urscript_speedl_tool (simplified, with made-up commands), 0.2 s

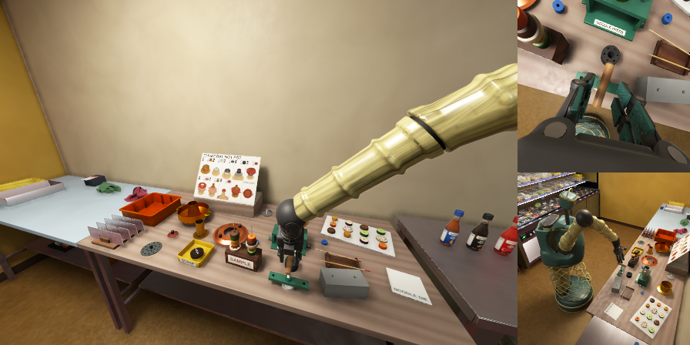R 112 481 492, 9 94 34, 97 -1 -25, 39. Base. Camera 1452, 0 32 95, 100 0 0

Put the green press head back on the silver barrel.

speedl(in_tool([-0.025, -0.005, 0.014, -0.06, 0.01, 0.14]), a=5)
rq_move(165)
set_base([0.000, 0.000, 0.00])
